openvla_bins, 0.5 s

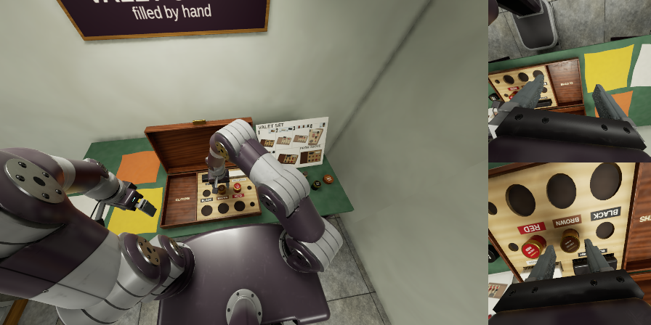R -119 121 845, -1 56 83, -99 11 -8, 56. L -361 157 555, -1 57 82, -98 -17 11, 94. Base. Head -8 55. Camera 1670, 0 -57 -82

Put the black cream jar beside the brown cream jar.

181 111 112 128 132 135 152 128 128 128 128 128 128 255 128 128 128 128 128
